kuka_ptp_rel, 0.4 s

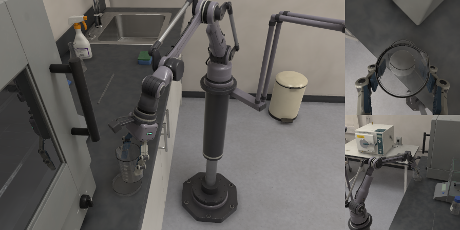R joints -25 39 104 -11 69 -152, 620 242 87, 41 -1 -91, -2 -100 0, 69. Camera 860 761 695, -48 -62 -62, -78 63 -3

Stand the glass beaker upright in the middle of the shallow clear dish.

PTP_REL {A1 -0.04, A2 0.57, A3 0.43, A4 -0.01, A5 0.01, A6 0.04}
GRIP(57.0)
